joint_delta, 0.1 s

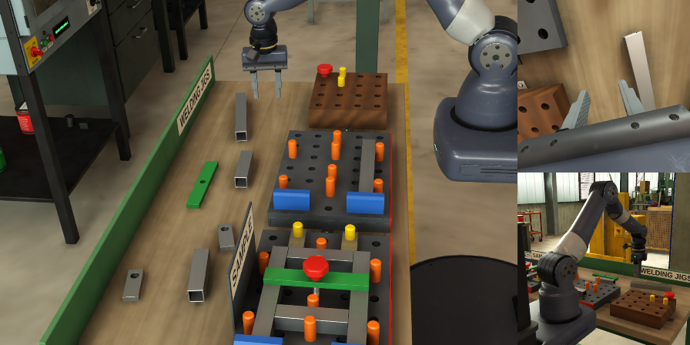R joints 7 50 69 0 61 -105, 593 -66 106, -1 1 -100, 99 13 -1, 46. Torso joints 526. Base. Camera 315 1428 842, 17 -82 -54, -98 -17 -6

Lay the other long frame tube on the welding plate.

R531556395496545461500 B500500500
